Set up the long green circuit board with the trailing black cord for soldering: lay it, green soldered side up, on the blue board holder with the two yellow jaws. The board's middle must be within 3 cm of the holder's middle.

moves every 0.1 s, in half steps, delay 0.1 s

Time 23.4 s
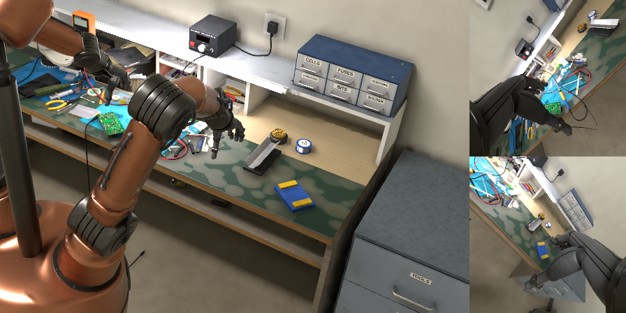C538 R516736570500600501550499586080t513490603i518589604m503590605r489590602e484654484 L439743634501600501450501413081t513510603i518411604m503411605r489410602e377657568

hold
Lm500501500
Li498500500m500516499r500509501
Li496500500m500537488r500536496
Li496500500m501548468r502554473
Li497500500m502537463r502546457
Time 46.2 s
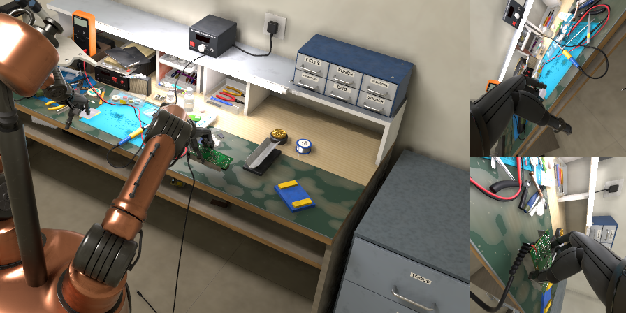C538 R508791633546587479543500590035t513505605i512569605m505538553r491536547e483716551 L404778651487599507450500413059t513509604i513412604m505463562r491466555e368686573

R556488436500466500500
R556492439499466503500e552464430
R556494444499466503500
R556496446500464500500
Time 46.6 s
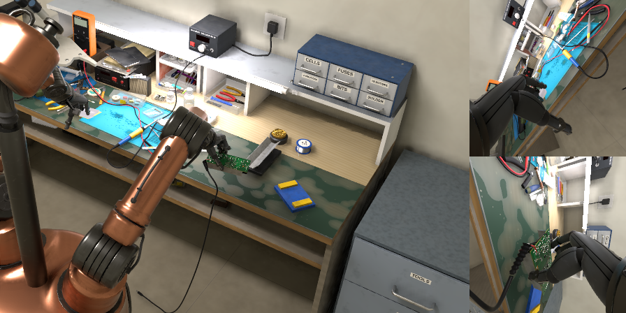C538 R521787620549587492518500598036t513505605i512569605m505538552r491536547e494704535 L403778651487599508450500413059t513509604i513412604m505463562r491466555e368686573

R558496450500464500500
R561498455498466501500t500533494
R566500461498468501500
R567500470500470500500
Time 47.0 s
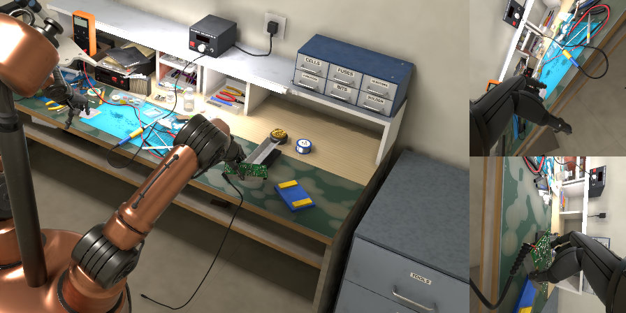C538 R534787610550587505491500600036t513505605i512569605m505538552r491536547e502700523 L403778651486599508450500413059t513509604i513412604m505463562r491466555e368686573

R573498476503468501500
R582498479500466500500
R589502482498470501500
R590506488498476501500
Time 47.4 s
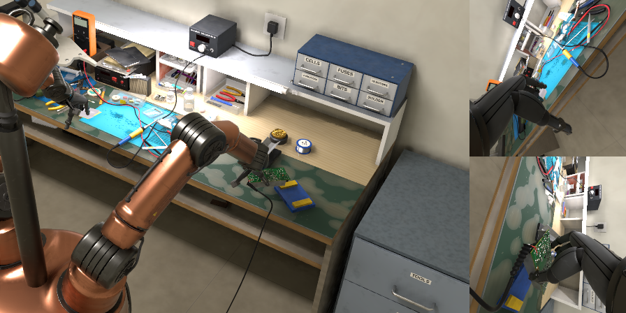C538 R550787604547586517467500594036t512505605i512569605m505538552r491536547e501701526 L403778651487599508450500413059t513509604i513412604m505463562r491466555e368686573

R575504494500484500500
R555504500
R532500501
R512500499
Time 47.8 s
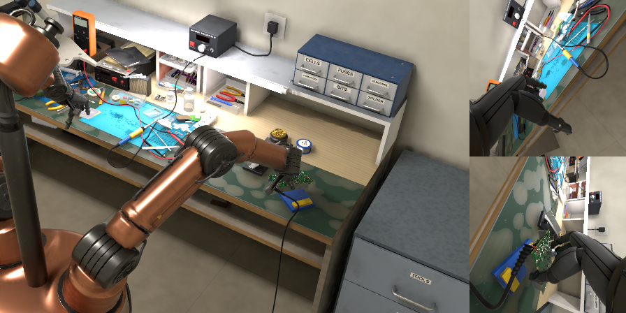C538 R567788603544587522455500589036t512505605i512569605m505538552r491536547e507712529 L404778651486599508450500413059t513509604i513412604m505463562r491466555e368686573

hold
hold
hold
hold
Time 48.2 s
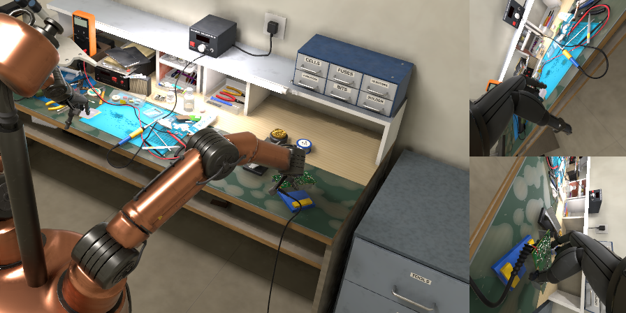C538 R568789603545587522455500589036t512505605i512569605m505538552r491536547e508713530 L403778651486599508450500413059t513509604i513412604m505463562r491466555e368686573

hold
hold
hold
hold
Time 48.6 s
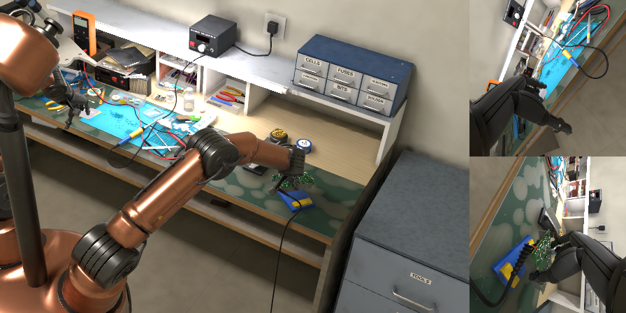C538 R568789603545587522455500589036t512505605i512569605m505538552r491536547e508713530 L403778651486599508450500413059t513509604i513412604m505463562r491466555e368686573

hold
hold
hold
hold
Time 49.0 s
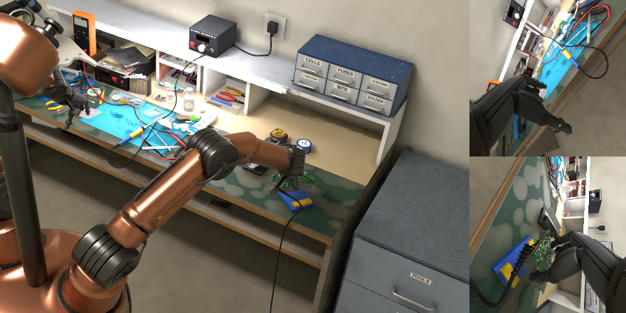C538 R568789603545587522455500589036t512505605i512569605m505538552r491536547e508713530 L403778651486599508450500413059t513509604i513412604m505463562r491466555e368686573

hold
hold
hold
hold
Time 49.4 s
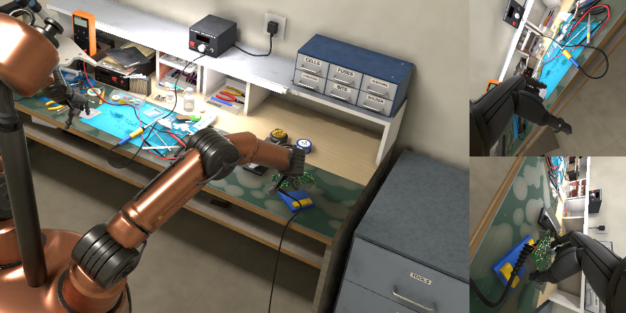C538 R568789603545587522455500589036t512505605i512569605m505538552r491536547e508713530 L403778651486599508450500413059t513509604i513412604m505463562r491466555e368686573

R508506512502502496500
R515516523505504489500
R515534526509506484500
R513548520509506482500e526530492
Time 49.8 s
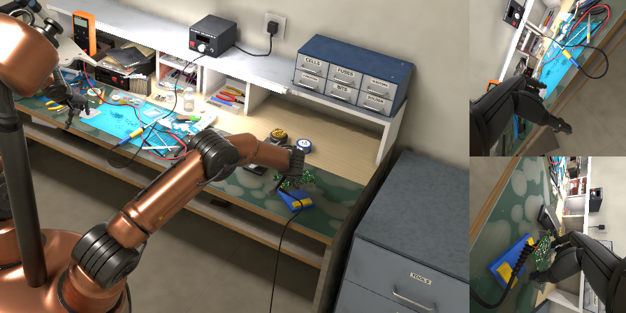C538 R570790606548585523457500590036t512505605i512569605m505538552r491536547e509715531 L403778651486599508450500413059t513509604i513412604m505463562r491466555e368686573

R508548512506504487500
R503538505503504493500
R498526501
R499520498502500499500
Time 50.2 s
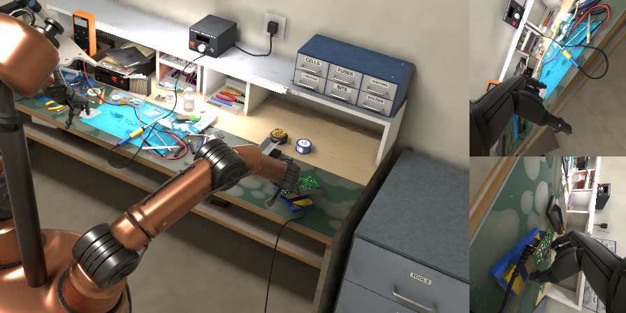C538 R572800609556579525460500592036t512505605i512569605m505538552r491536547e513721530 L404778651486599508450500413059t513509604i513412604m505463562r491466555e368686573

R500514500
R500510500
hold
hold
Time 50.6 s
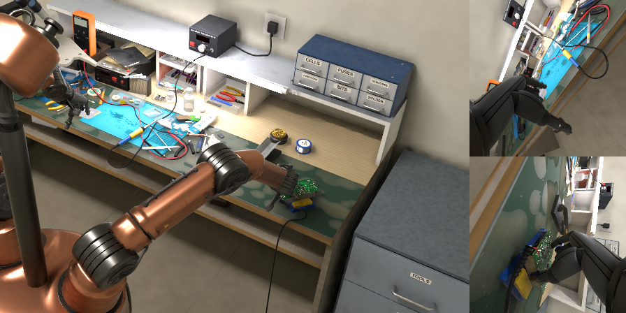C538 R572803609557578525460499592036t511505605i512569605m505538552r491536547e514724529 L404778651486599508450500413059t513509604i513412604m505463562r491466555e368686573

hold
hold
hold
hold
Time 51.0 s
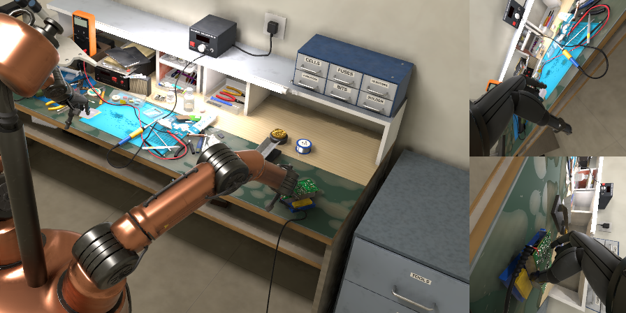C538 R572803609557578525460499592036t511505605i512569605m505538552r491536547e514724529 L403778651486599508450500413059t513509604i513412604m505463562r491466555e368686573

Rt501519498i502482497
Rt500502500i500498500
R500498500t500498500i500502500
Rt500497500i500504500
